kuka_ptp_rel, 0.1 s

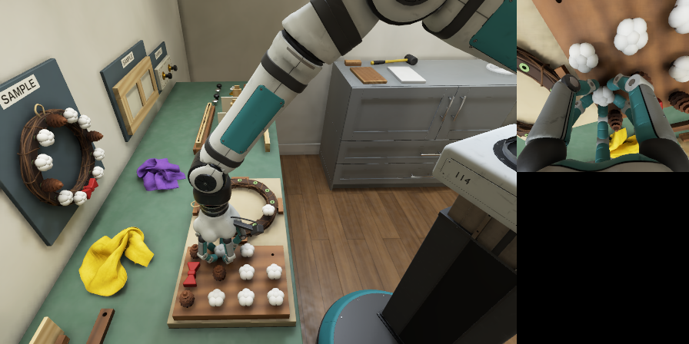R joints 27 57 88 0 35 -18, 582 -265 72, 1 0 -100, 99 -16 1, 31, tips 0 -23 147, 23 -8 147, 14 19 147, -14 19 147, -22 -7 147. Torso joints 864. Base. Camera 657 154 649, -31 -72 -62, -92 40 -1

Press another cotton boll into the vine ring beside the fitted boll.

PTP_REL {A1 0.00, A2 -1.08, A3 0.57, A4 0.00, A5 0.50, A6 0.00}
GRIP(14.5)
SET_thumb({thumb_x 0.0, thumb_y 2.3, thumb_z -1.9})
SET_index({index_x -2.5, index_y 1.0, index_z -2.8})
SET_middle({middle_x -2.3, middle_y -2.6, middle_z -2.7})
SET_ring({ring_x 1.3, ring_y -2.5, ring_z -2.1})
SET_little({little_x 2.5, little_y 1.1, little_z -2.0})
